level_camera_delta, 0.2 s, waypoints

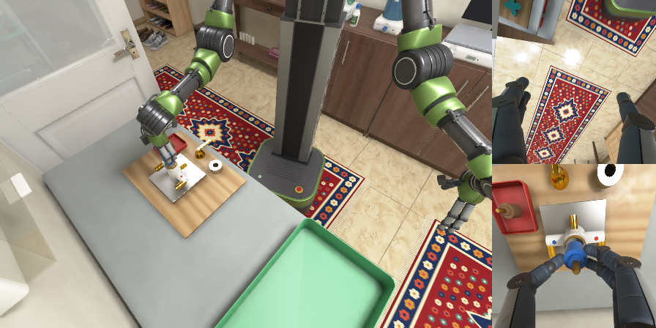R -326 666 543, 0 100 0, 73 0 -68, 26, tips 0 -21 144, 12 22 146, -12 22 146. L 567 688 329, 0 100 0, 41 0 91, 126, tips 0 75 145, 12 -74 147, -12 -74 147. Base. Camera 828, -4 80 60, 100 5 0

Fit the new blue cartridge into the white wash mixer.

R500504500500500500485t500510497i500491497m500489497 L500500500 B500500500
